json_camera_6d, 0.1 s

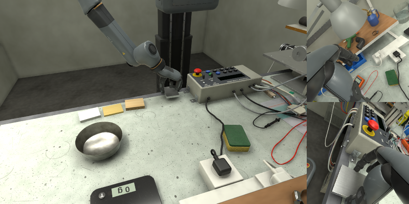R 84 -54 861, 4 79 62, 100 -5 0, 37, tips 16 7 124, 26 77 125, 6 44 64, -13 42 57. L 264 -304 497, 3 81 58, -28 -55 79, 96, tips 17 13 122, 29 -106 123, 6 -107 125, -18 -107 121. Camera 488, -3 -81 -58
{"right": {"position": [0.084, -0.054, 0.861], "rotation": [-0.026, -0.616, 0.787, 0.999, -0.047, -0.004], "gripper": 0.037, "thumb": [0.016, 0.007, 0.124], "index": [0.026, 0.077, 0.125], "middle": [0.006, 0.044, 0.064], "ring": [-0.013, 0.042, 0.057]}, "left": {"position": [0.264, -0.304, 0.497], "rotation": [-0.961, 0.184, -0.208, -0.277, -0.552, 0.786], "gripper": 0.096, "thumb": [0.017, 0.013, 0.122], "index": [0.029, -0.106, 0.123], "middle": [0.006, -0.107, 0.125], "ring": [-0.018, -0.107, 0.121]}}

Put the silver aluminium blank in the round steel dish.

{"right": {"position": [0.083, -0.063, 0.854], "rotation": [-0.026, -0.615, 0.788, 0.999, -0.047, -0.004], "gripper": 0.022, "thumb": [0.018, 0.022, 0.123], "index": [0.025, 0.063, 0.122], "middle": [0.006, 0.044, 0.064], "ring": [-0.013, 0.042, 0.058]}, "left": {"position": [0.264, -0.304, 0.497], "rotation": [-0.961, 0.184, -0.208, -0.277, -0.552, 0.787], "gripper": 0.096, "thumb": [0.017, 0.013, 0.122], "index": [0.029, -0.106, 0.123], "middle": [0.006, -0.107, 0.125], "ring": [-0.018, -0.107, 0.121]}}
